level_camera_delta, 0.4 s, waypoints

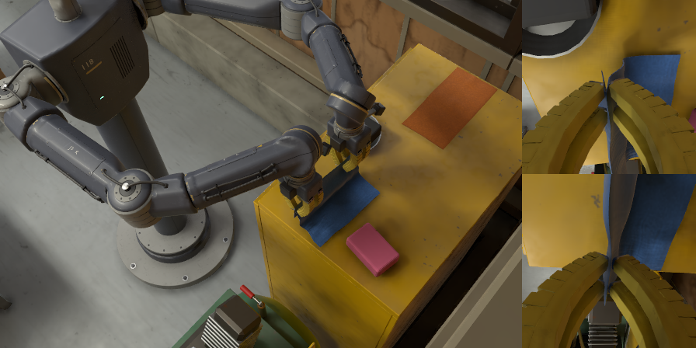R 16 1169 579, 3 100 -3, 71 -4 -71, 3. L 131 1170 697, 3 100 -3, 71 -4 -70, 1. Camera 1237, -6 87 50, 100 7 0

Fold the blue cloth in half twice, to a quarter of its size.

R483523518517500517502 L483523517517500517500
